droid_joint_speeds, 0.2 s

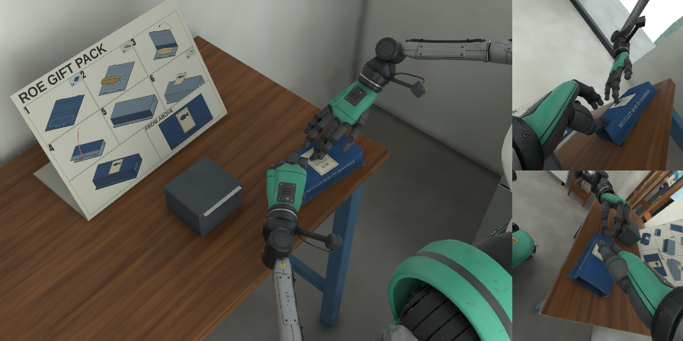R joints 89 32 -102 63 135 -59 -81, 562 -100 854, 0 7 -100, -7 100 7, 22, tips 55 104 74, 27 143 97, 6 138 116, -18 145 97, -40 123 85. L joints 13 33 -28 102 -69 15 102, 537 60 880, 57 -54 -62, -44 43 -79, 20, tips 15 -30 124, 23 -65 125, 6 -65 125, -10 -40 66, -22 -39 60. Torso joints 261. Base. Camera -135 641 1953, 52 -37 -77, -58 -81 -1

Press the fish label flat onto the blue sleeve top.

[-0.02, -0.11, -0.18, -0.10, 0.16, 0.12, -0.13, 0.71, 0.000, 0.000, 0.000, 0.000, 0.000, 0.000, -0.003, 0.023, -0.026, 0.000, 0.000, 0.000, 0.000, 0.000, 0.000, 0.01, 0.02, -0.01, 0.01, -0.01, -0.01, 0.03, 0.75, 0.000, 0.000, 0.000, 0.000, 0.000, 0.000, 0.000, 0.000, 0.000, 0.000, 0.000, 0.000, 0.000, 0.000, 0.000, -0.005, 0.000, 0.000, 0.00]
